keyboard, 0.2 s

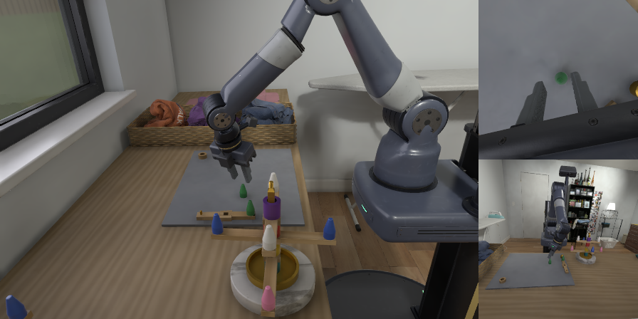R -18 445 801, 19 94 29, 84 0 -54, 36. Camera 524, -2 44 90, 100 5 0

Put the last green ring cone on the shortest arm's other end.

> f2 w1
